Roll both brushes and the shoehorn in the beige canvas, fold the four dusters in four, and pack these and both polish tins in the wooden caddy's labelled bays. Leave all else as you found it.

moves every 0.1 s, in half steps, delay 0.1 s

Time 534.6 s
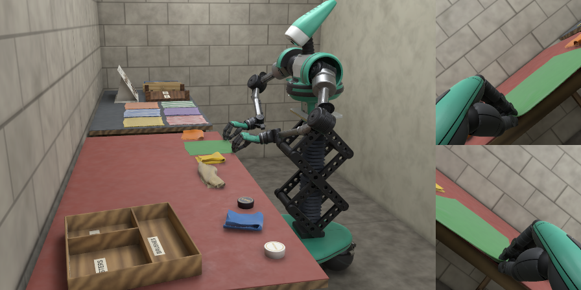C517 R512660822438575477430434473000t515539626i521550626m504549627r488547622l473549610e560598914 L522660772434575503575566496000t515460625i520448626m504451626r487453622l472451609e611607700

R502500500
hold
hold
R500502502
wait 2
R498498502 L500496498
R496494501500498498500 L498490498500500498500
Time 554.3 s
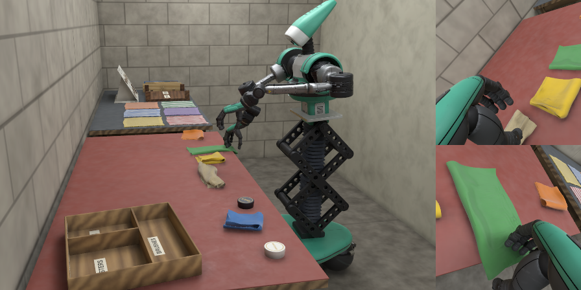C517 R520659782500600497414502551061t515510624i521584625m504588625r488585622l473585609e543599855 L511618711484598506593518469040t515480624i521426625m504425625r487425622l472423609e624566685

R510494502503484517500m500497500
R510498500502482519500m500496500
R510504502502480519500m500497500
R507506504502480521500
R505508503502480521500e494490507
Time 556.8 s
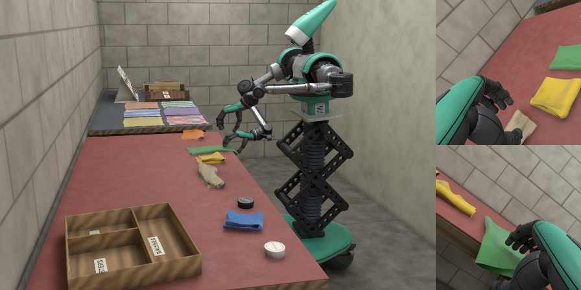C517 R516664785436575481428433479061t515509624i521585625m504585625r488585622l473588610e542599868 L511618711484598506593518469040t515480624i521426625m504425625r487425622l472423609e624566685

R490496498t500502500i500499500m500499500r500498500l500497500
R494496499t501511500i500495500m500497500
R500496500t500505500m500495500r500495500l500497500
R504496501t500506500i500496500m500497500r500494500l500495500
R504496501t499500500m500498500r500498500l500499500
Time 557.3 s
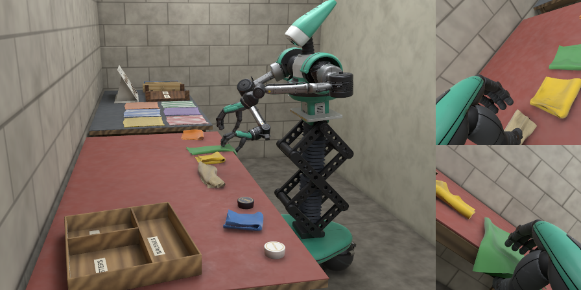C517 R515664785436575481428433479050t515516625i521580625m504581625r488582622l473584610e541599868 L511618711484598506593518469040t515480624i521426625m504425625r487425622l472423609e624566685

R504496501t500502500i500498500r500495500l500495500
R504496503t500509499i500495500m500497500r500495500l500495500
R504496503t500503500m500495500r500496500l500497499
R504496501t500503500i500495500m500495500r500496500l500498499
R504494501m500495500l500498500
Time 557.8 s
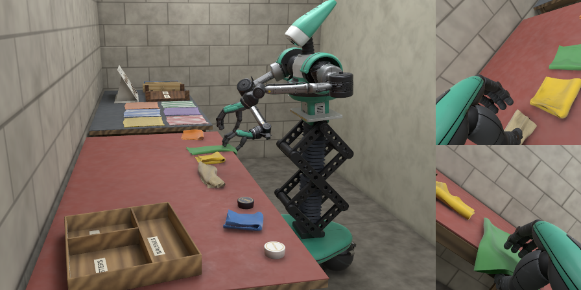C517 R516663785436575481428433479040t515521624i521575625m504577625r488575622l473577609e541599869 L511618711484598506593518469040t515480624i521426625m504425625r487425622l472423609e624566685

R506494501t500503500i500495500m500495500r500496500l500495500
Rt500502500i500499500m500499500r500495500l500494500
R504496501t501509498i500495499m500498499r500495500l500494500
R504496501t500501500i500498500m500497500r500498500l500498500
R504496503t500503500i500496500m500495500r500496500l500496500
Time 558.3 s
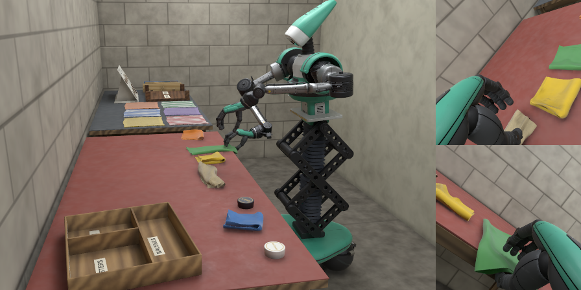C517 R517662785436575481428433479030t516526624i521570625m504572625r488568622l473570609e541598869 L511618711484598506593518469040t515480624i521426625m504425625r487425622l472423609e624566685

R505496503t499501501i501497501r500497500
R506496501t500503500i501496500m500495500r500495500l500495500
R504496501t500504500i500495500m500495500
R504496501t500504500i500494500m500495500r500495500l500496500
R504496501t500504500i500495500m500495500r500497500l500497500
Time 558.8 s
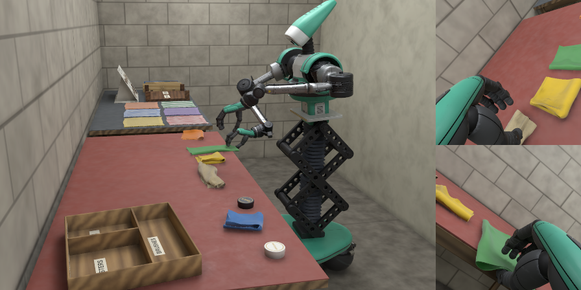C517 R518661786436575481428433479020t515529624i521564625m504564625r488563622l472565609e541598870 L511618711484598506593518469040t515480624i521426625m504425625r487425622l472423609e624566685

R504498501t500504500i500494500m500495500r500495500l500495500
R504498503t500504500i500496500m500495500l500497500
R504498503t500504500i500494500m500495500r500494500l500495500
R504498501t500504500i500494500m500495500r500494500l500495500
Rt500504500i500494500m500495500r500494500l500495500
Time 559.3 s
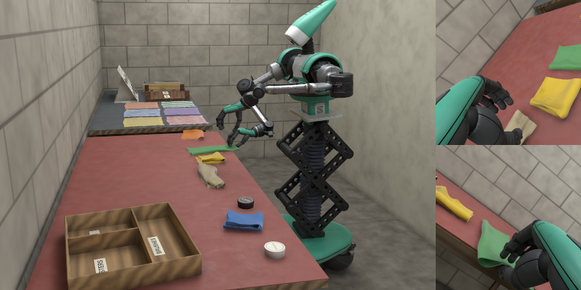C517 R519660786436575481428433479006t515535624i521556626m504557625r488556622l472559609e541598870 L511618711484598506593518469040t515480624i521426625m504425625r487425622l472423609e624566685

Rt500504500i500493499m500495500r500494499l500495500
R500498500t500505500i500493498m500494500r500494499l500495500
Rt500506499m500494499l500495500
Rm500498499l501496500
Rt501516494i498490496m501495497
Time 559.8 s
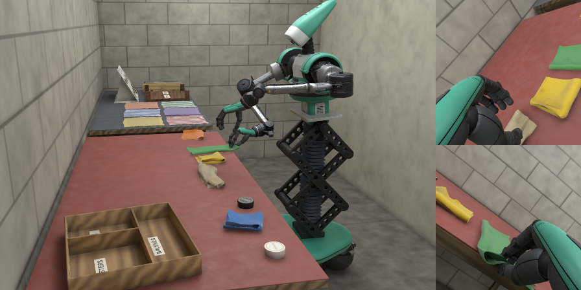C517 R519660786436574481428433479001t515536626i522551626m503552627r488547621l472551609e541598870 L511618711484598506593518469040t515480624i521426625m504425625r487425622l472423609e624566685

Rt502526490i498485494m501492496
Rt503529487i497482492m501491495
hold
Ri494484493
hold
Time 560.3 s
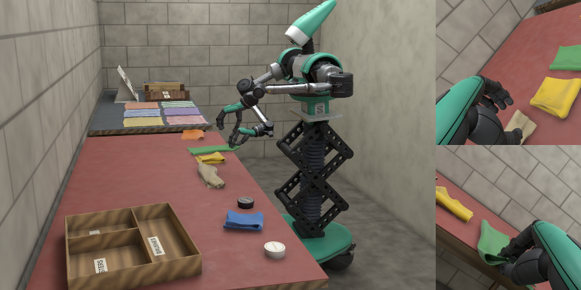C517 R519660786436574481428433479000t515537625i524550626m504552626r488547621l473549609e541598870 L511618711484598506593518469040t515480624i521426625m504425625r487425622l472423609e624566685

hold
hold
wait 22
R500496500
R498490500500500498500
R494484499503498496500
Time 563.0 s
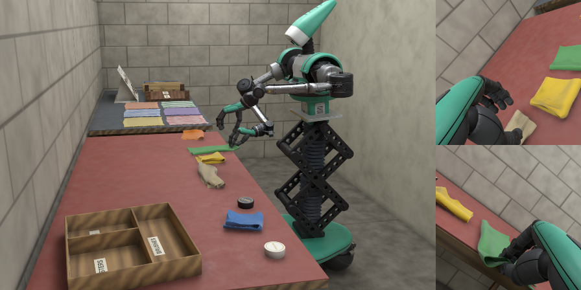C517 R519659786437575481428434479000t514537625i522551626m504552626r488547621l473549609e541598870 L511618711484598506593518469040t515480624i521426625m504425625r487425622l472423609e624566685

R490480498503498495500e489478506
R488474498502500492500e489474506
R487470495502500492500
R487470495504498493500
R486474497504498491500
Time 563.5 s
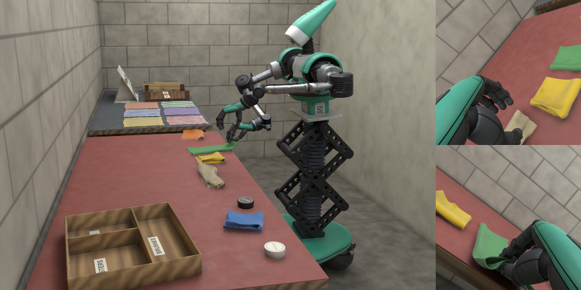C517 R516652785442579482424439477000t514537625i522551626m504552626r488547621l473549609e538592873 L511618711484598506593518469040t515480624i521426625m504425625r487425622l472423609e624566685

R481472494504498489500
R477472493505500485500
R473472492506500483500
R469472490506500483500e489466504
R466472489506500483500
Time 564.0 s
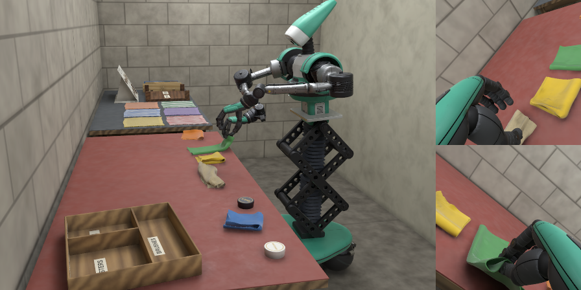C517 R509646783454588486416452474000t514537625i522551626m504552626r488547621l473549609e536584875 L511618711484598506593518469040t515480624i521426625m504425625r487425622l472423609e624566685

R466476489506500483500
R465482491506500481500
R465484491506500479500
R467486489506500479500
R467486489506500479500e494474489
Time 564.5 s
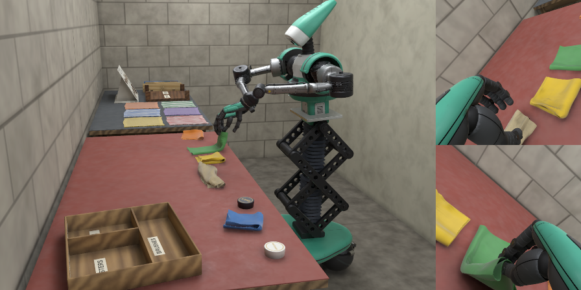C517 R501641781471595491409470472000t514537625i522551626m504552626r488547621l473549609e534578875 L511618711484598506593518469040t515480624i521426625m504425625r487425622l472423609e624566685

R466490489508500479500
R466494489508500479500
R467500489506500479500
R467508491506500479500
R467516489506500479500
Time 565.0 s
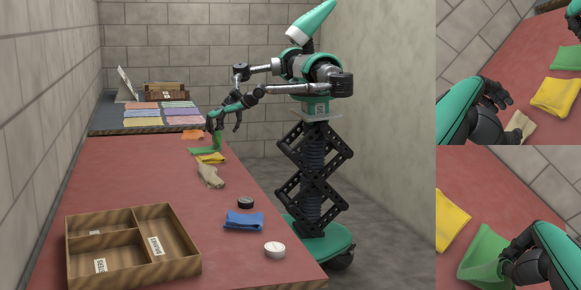C517 R492641778491600498405491470000t514538625i522551626m504552626r488547621l473549609e533575869 L511618711484598506593518469040t515480624i521426625m504425625r487425622l472423609e624566685

R467522489506500479500
R469522490506500481500
R471522492506500483500
R473520492503500486500
R475518493502500492500
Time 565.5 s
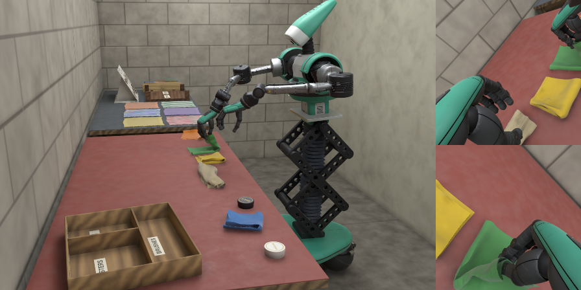C517 R484647776509600503405510470000t514538625i522551626m504552626r488547621l473549609e534577860 L511618711484598506593518469040t515480624i521426625m504425625r487425622l472423609e624566685

R477518493501500494500
R479516494501500496500
R479514494503500496500
R481514494503500495500
R481514494501500494500
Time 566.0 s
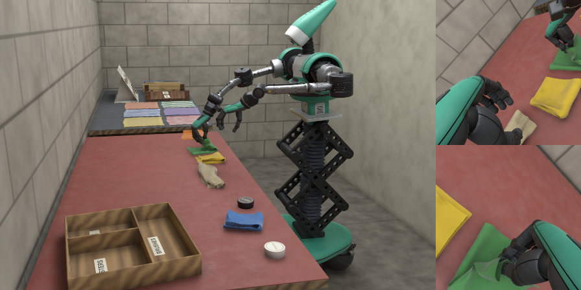C517 R479651774515599505406516470000t514538625i522551626m504552626r488547621l473549609e536580851 L511618711484598506593518469040t515480624i521426625m504425625r487425622l472423609e624566685

R481512494501500496500
R483510494501500496500
R485508495501500496500
R483508494503500496500
R483508494503500496500
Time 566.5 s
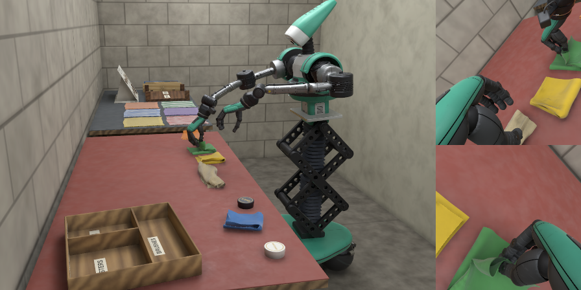C517 R474654772519598506407520471000t514538625i522551626m504552626r488547621l473549609e540582841 L511618711484598506593518469040t515480624i521426625m504425625r487425622l472423609e624566685

R485506495501500496500
R487504495501500496500
R488502498
R498504502500500498500e543492431
R502504502e532496453
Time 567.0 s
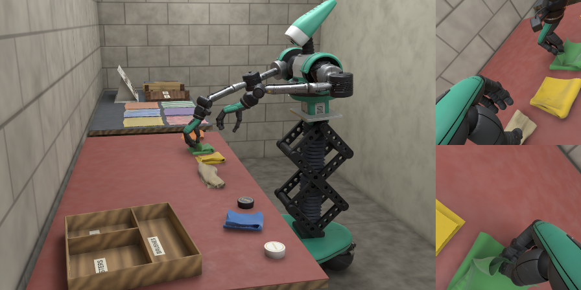C517 R471655772523597507407524470000t514538625i522551626m504552626r488547621l473549609e549581825 L511618711484598506593518469040t515480624i521426625m504425625r487425622l472423609e624566685

Re514500482
hold
hold
hold
hold
R500500500500500502500
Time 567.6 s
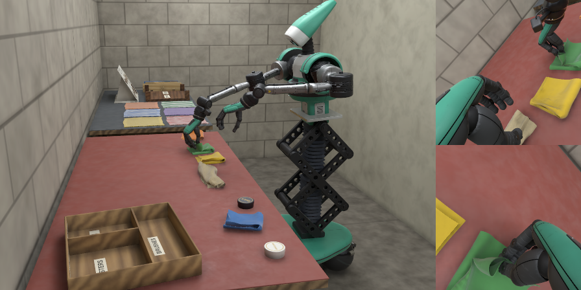C517 R471656772523597507407524471000t514538625i522551626m504552626r488547621l473549609e550581823 L511618711484598506593518469040t515480624i521426625m504425625r487425622l472423609e624566685

R498500498
R499498496500500502500
hold
Re500490498
hold
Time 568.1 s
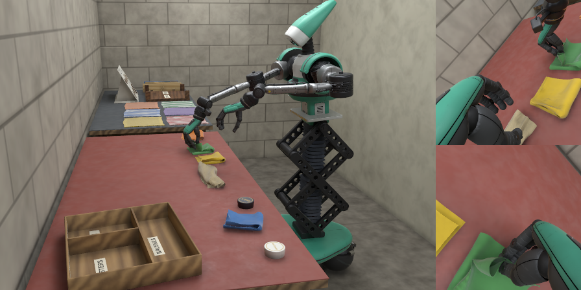C517 R471656771521597507407522471000t514538625i522551626m504552626r488547621l473549609e550580822 L511618711484598506593518469040t515480624i521426625m504425625r487425622l472423609e624566685

hold
Re495494503
hold
hold
hold
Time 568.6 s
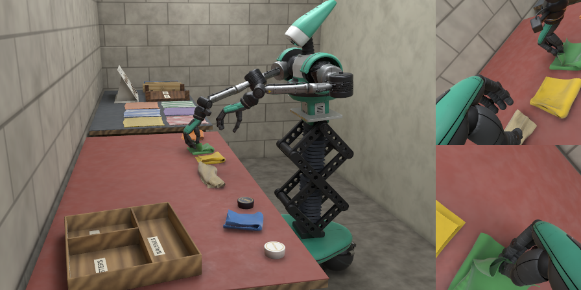C517 R471656771522597507407523471000t514538625i522551626m504552626r488547621l473549609e550579822 L511618711484598506593518469040t515480624i521426625m504425625r487425622l472423609e624566685

R496498499500500502500t504527489i497484493e491510516
R490498498499502506500t502519493i498491496m500496497r500504501l499504500e481548551
R493498503498502510500t501508498i499502500m500500499r500507501l500505500e481576574
R497500505496500511500t501496499i499510500m500508499r500510500l499512500
R500500502496500511500t501499500i499503499m501502499r500506500l499506500
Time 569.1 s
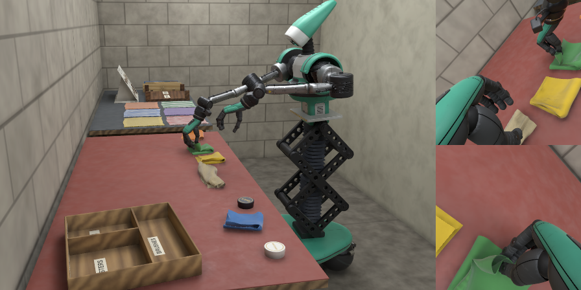C517 R470656771516598506406517471000t514539624i522554626m504554626r488552622l472553609e546591834 L511618711484598506593518469040t515480624i521426625m504425625r487425622l472423609e624566685

R500500498496500511500t501492500i499508498m500507499r500509500l500507500e496520530
R499500496496500511500t500497500i500503499m500503500r500504500l501504500
R496500497496500511500t500492500i500508500m500508500r500508500l500508500
R496500499498500512500t500497500i500503501m500503500r500503500l500505500e495510524
R496498499498500512500t500492500i500507500m500507500r500508500l500508500
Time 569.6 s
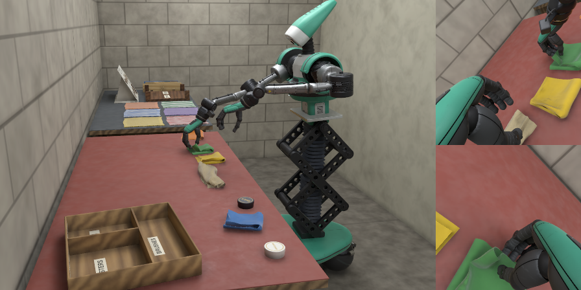C517 R468656771505600502405506470017t515531624i521563625m504563625r488563622l472565609e545596841 L511618710484598506593518469040t515480624i521426625m504425625r487425622l472423609e624566685

R496500501496500511500t500497500i500503500m500503500r500503500l501504500e494506521
R498498500496500511500t500492500i500507500m500508500r500508500l500508500
R498498500496500511500t500497500i500503500m500503500r500503500l500503500e492504517
R496500497496500507500t500492500i500507500m500507500r500507500l500507500
R495498497497500505500t500497500i500503500m500502500r500503500l500502500
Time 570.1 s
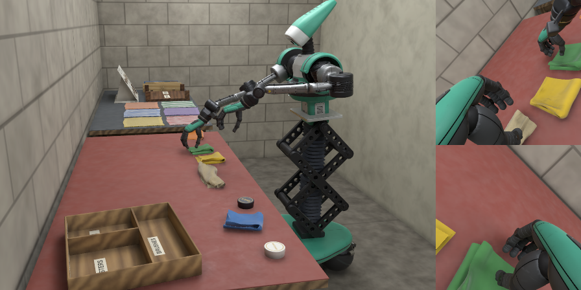C517 R467656770495600499405494470032t515524624i521570625m504570625r487571622l472573609e544597846 L511618711484598506593518469040t515480624i521426625m504425625r487425622l472423609e624566685

R494500499t500492500i500507500m500507500r500507500l500507500e494492499
R496500499i500505500e493488496
Rr500504500
hold
hold
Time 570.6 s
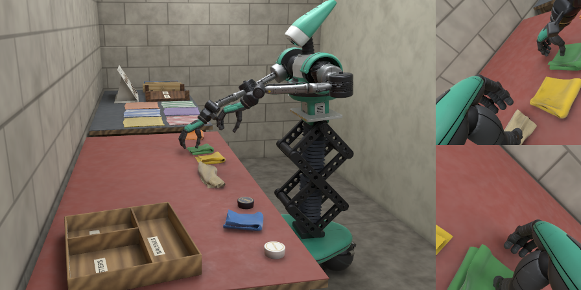C517 R466656770493600498405493471048t515515624i521578625m504578625r487578622l472580609e543596846 L511618711484598506593518469040t515480624i521426625m504425625r487425622l472423609e624566685

R500494502
R499484504e490490508
R498474508e484480517
R498466510
R498462512
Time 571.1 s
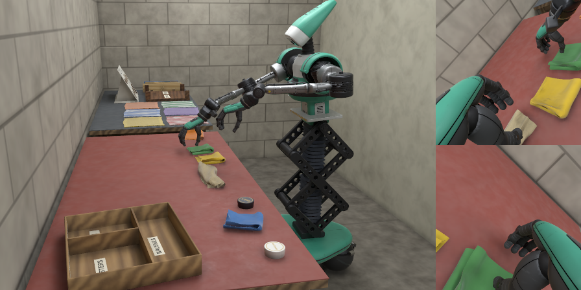C517 R466651771493600498405492471048t515515624i521578625m504578625r487579622l472580609e541593849 L511618711483598506593518469040t515480624i521426625m504425625r487425622l472423609e624566685

R497462516t500504500i500497500m500498500r500497500l500498500
R499466516t500505500i500498500m500499500r500496500l500496500 L499500504
R501474516t501513499i500495500m500497500r500497500l500497500 L498502508
R500482520502502498500t500501500i500499500m500499500 L497504516498498498500
R501488525503502496500t501509498i500494499m500496499 L494506521498496498500
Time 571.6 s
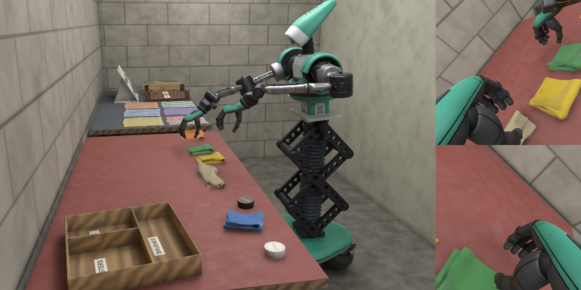C517 R465643776493600498405493471036t515524624i521574625m504576625r487575622l472577609e539591855 L511618712484599506594517470040t515480624i521426625m504425625r487425622l472423609e624566685

R503492535501504496500t500495500i500501500m500499500 L490506527500494498500
R506492542501504496500i500501500 L491508535500494498500
R508492551501504496500t499494501 L490510541498494498500
R509492555501504496500e497500556 L489512545499492496500
R510494561501502496500e500498561 L486514548501490496500
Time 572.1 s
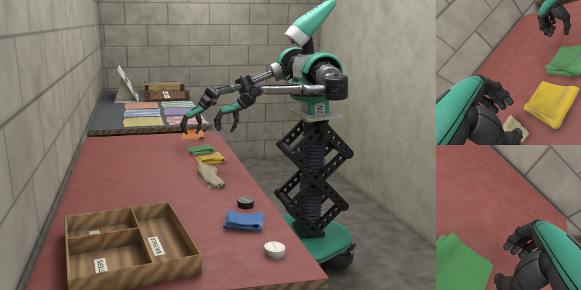C517 R467641788496600499403496475040t515519624i521574625m504574625r487575622l472577609e538592867 L508621722487599504596514475040t515480624i521426625m504425625r487425622l472423609e618569685

R509494565501502496500e504500562 L483514552499490496500
R512494570501504496500e507500565 L485514556499490496500e456512507
R513494574 L484516558499490496500
R511492576501502496500 L482516560499488496500
R513494574501502496500 L483518562501488494500
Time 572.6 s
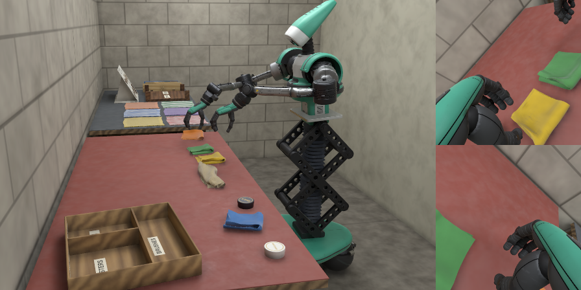C517 R470639807499600500403499477040t515519624i521574625m504574625r487575622l472577609e541592885 L504626737491600502598510485040t515480624i521426625m504425625r487425622l472423609e606574687

R513496574501502496500 L483518562501488494500
R513496574501502496500 L481518562499488496500
R512496572503502496500 L481516562499490496500
R512496570 L483516562499490494500
R511496566500502498500e524484552 L484518560499488494500
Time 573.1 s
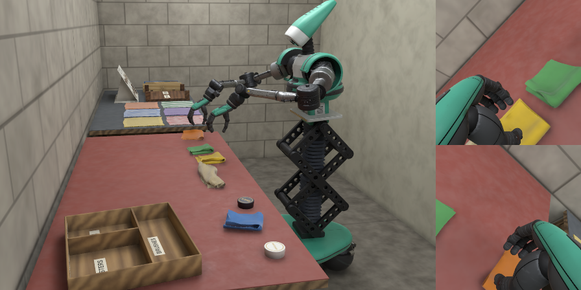C517 R474638827501600501402501479040t515519624i521574625m504574625r487575622l472577609e547591902 L500630754496600501600504496040t515480624i521426625m504425625r487425622l472423609e591581695

R512498562 L484518558499488496500
R512496553500502498500 L485514556499490496500
R510498549 L485514554499490496500e454510537
R506498540500502498500 L484514550501492496500
R506498532 L487514544501492496500
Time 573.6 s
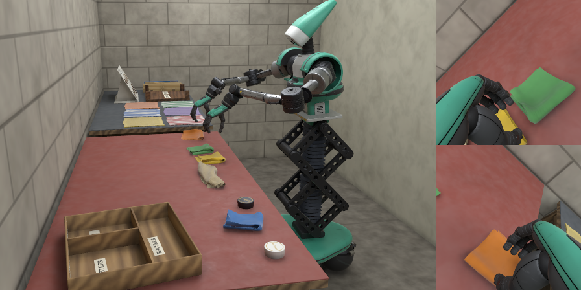C517 R477638841503600501402503480040t515519624i521574625m504574625r487575622l472577609e554587913 L495635769501600501600499505040t515480624i521426625m504425625r487425622l472423609e577585705

R505498524500500498500 L490512539498492498500
R503498515 L491508535498494498500
L492508531500496498500
L493506523500496498500
L495504515
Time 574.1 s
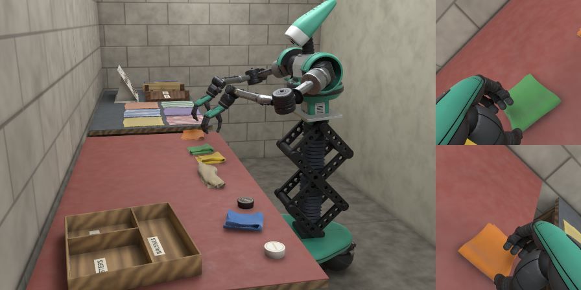C517 R478637845503600501402503480040t515519624i521574625m504574625r487575622l472577609e555587915 L493638778503600500599497511040t515480624i521426625m504425625r487425622l472423609e571588713

L496502509500498500500
hold
hold
hold
R500504500 L500504500
R500510500500502500500 L500510500500498500500
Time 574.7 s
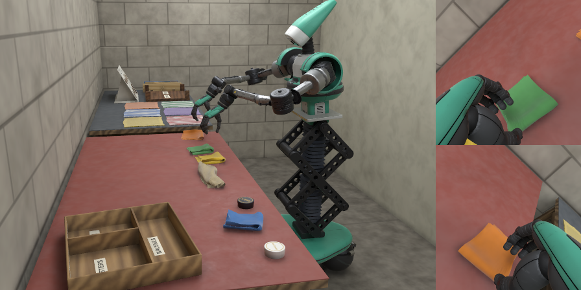C517 R478637845503600501402503480040t515519624i521574625m504574625r487575622l472577609e555587915 L493638779503600500599497512040t515480624i521426625m504425625r487425622l472423609e570588714

R502516500 L500516502
R502522498500502498500 L500522502500498498500
R500530498500504498500 L498528502500496498500
R500534498500504498500 L498532502500496498500
R502536500500504498500 L498534502500496498500
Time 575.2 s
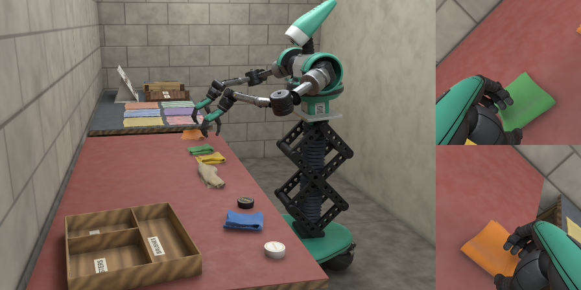C517 R478644845505600501402505483040t515519624i521574625m504574625r487575622l472577609e555589913 L492644780505600500599495515040t515480624i521426625m504425625r487425622l472423609e570591716

R502538498500506498500 L498536502500496498500e496508507
R502538498500506498500 L498536500500496500500
R502534498 L498534502500496500500
R500528500500504500500 L498530502500496498500
R502526500e499504496 L500526502
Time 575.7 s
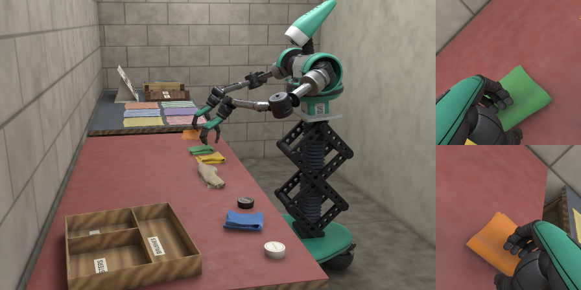C517 R478654844506600501401506487040t515519624i521574625m504574625r487575622l472577609e555593911 L491654780506600501598494518040t515480624i521426625m504425625r487425622l472423609e569594719

R502520498500502500500 L500518500500498500500
R500512500500502500500 L500510500500498500500
L500504500
hold
L500500500
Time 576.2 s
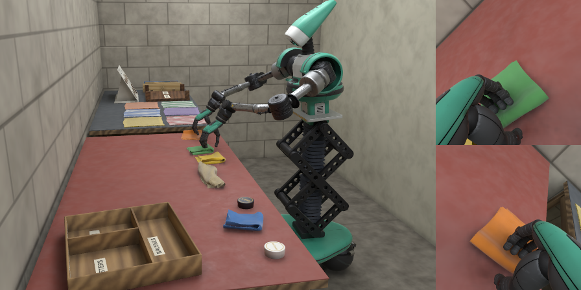C517 R479658844507600501401507489040t515519624i521574625m504574625r487575622l472577609e555594911 L491658780507600501598493520040t515480624i521426625m504425625r487425622l472423609e569596720

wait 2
R500500500 L500500500
R502502500 L500502500
R502504500
R500504500 L502504500
hold
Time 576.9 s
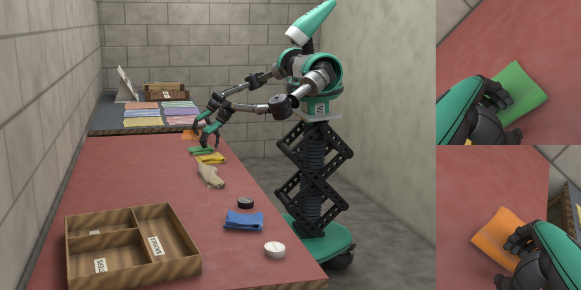C517 R479658844507600501401507489040t515519624i521574625m504574625r487575622l472577609e555594911 L491658780507600501598493520040t515480624i521426625m504425625r487425622l472423609e569596720

R500502500 L500504500
R502504500
L502504500
hold
R500500500
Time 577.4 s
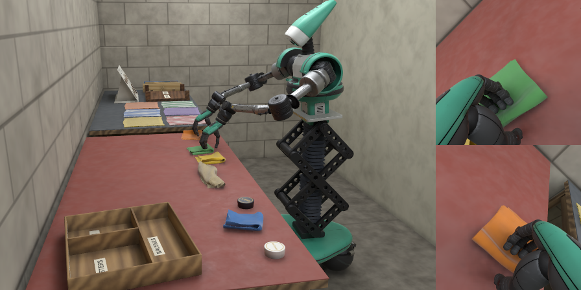C517 R479659844506600501401507489040t515519624i521574625m504574625r487575622l472577609e555594911 L491659780506600501598493520040t515480624i521426625m504425625r487425622l472423609e569596720

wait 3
Lm499501500
R502500500 L502502500
R506502501 L506502501
R510504502 L510502502
R514504501500498498500 L514502503
R520504502 L520502504500502498500m501500500
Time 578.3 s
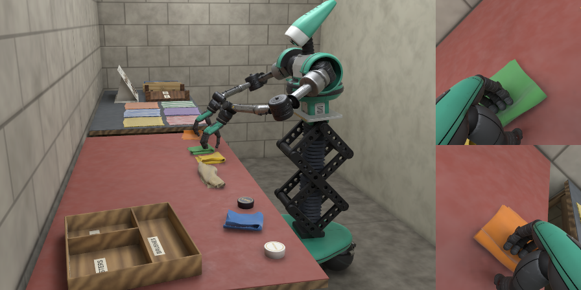C517 R480659844506600501401506489041t515519624i521575625m504575625r487575622l472577609e556594912 L493659781506600501598494520040t515480624i521425625m503426625r487425622l472423609e570597719

R524504503500498500500 L523502507
R528504504500496500500 L525502505
R530502504 L527502506500502500500i500501500
R532502504500496498500i500499501m500499501 L531502508
R533502507500496498500 L533502509
